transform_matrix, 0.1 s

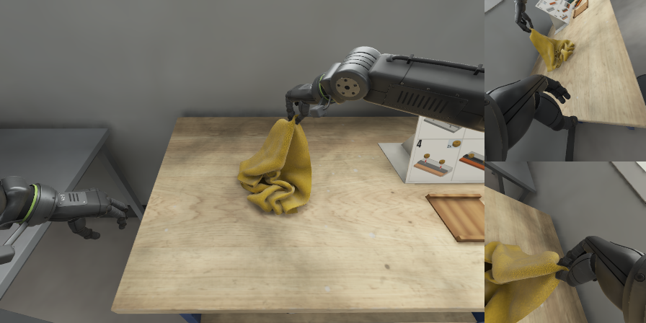R 613 -136 1089, 20 -3 -98, 76 64 13, 0, tips 13 28 104, 20 40 105, 5 41 105, -8 36 47, -18 35 43. L 342 270 1011, 0 0 -100, -57 82 0, 34, tips 12 -16 104, 20 -62 105, 5 -62 105, -8 -34 56, -18 -33 50. Base. Head 0 46. Camera 133 1 1419, 70 0 -72, 0 -100 0
right matrix: -0.624 0.756 0.197 0.613 0.767 0.641 -0.029 -0.136 -0.148 0.133 -0.980 1.089; gripper: 0.000; thumb: 0.013 0.028 0.104; index: 0.020 0.040 0.105; middle: 0.005 0.041 0.105; ring: -0.008 0.036 0.047; little: -0.018 0.035 0.043
left matrix: -0.820 -0.572 0.001 0.342 -0.572 0.820 0.000 0.270 -0.001 0.000 -1.000 1.011; gripper: 0.034; thumb: 0.012 -0.016 0.104; index: 0.020 -0.062 0.105; middle: 0.005 -0.062 0.105; ring: -0.008 -0.034 0.056; little: -0.018 -0.033 0.050
base: 0.000 0.000 0.000
head: -0.001 0.798

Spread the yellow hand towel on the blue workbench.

right matrix: -0.729 0.677 0.102 0.579 0.681 0.732 0.016 -0.108 -0.064 0.082 -0.995 1.164; thumb: 0.017 0.062 0.087; index: 0.014 0.025 0.097; middle: 0.003 0.025 0.095; ring: -0.009 0.036 0.047
left matrix: -0.820 -0.573 0.001 0.342 -0.573 0.820 0.001 0.270 -0.001 0.000 -1.000 1.011; thumb: 0.013 -0.016 0.104; ring: -0.008 -0.034 0.055; little: -0.018 -0.033 0.049
